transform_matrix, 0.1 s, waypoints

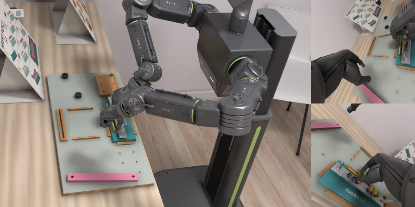R 465 43 99, 1 0 -100, 100 0 1, 2, tips 13 30 105, 13 51 105, 6 37 59, -8 34 53, -18 34 47. L 536 199 173, 1 0 -100, -76 64 -1, 18, tips 12 -18 104, 13 -60 106, 6 -37 62, -9 -34 55, -18 -33 50. Base. Camera 827 1305 1208, -29 -73 -62, -96 26 14
right matrix: 0.004 1.000 0.008 0.465 1.000 -0.004 -0.003 0.043 -0.003 0.008 -1.000 0.099; gripper: 0.002; thumb: 0.013 0.030 0.105; index: 0.013 0.051 0.105; middle: 0.006 0.037 0.059; ring: -0.008 0.034 0.053; little: -0.018 0.034 0.047
left matrix: -0.645 -0.764 0.007 0.536 -0.764 0.645 -0.003 0.199 -0.002 -0.007 -1.000 0.173; gripper: 0.018; thumb: 0.012 -0.018 0.104; index: 0.013 -0.060 0.106; middle: 0.006 -0.037 0.062; ring: -0.009 -0.034 0.055; little: -0.018 -0.033 0.050
base: 0.000 0.000 0.000

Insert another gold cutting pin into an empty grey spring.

right matrix: 0.005 0.999 0.047 0.462 1.000 -0.005 -0.005 0.045 -0.005 0.047 -0.999 0.097; gripper: 0.000; thumb: 0.013 0.034 0.103; index: 0.013 0.049 0.104; middle: 0.005 0.037 0.060; ring: -0.008 0.034 0.054; little: -0.018 0.033 0.048
left thumb: 0.012 -0.019 0.104; index: 0.012 -0.060 0.105; little: -0.018 -0.033 0.049
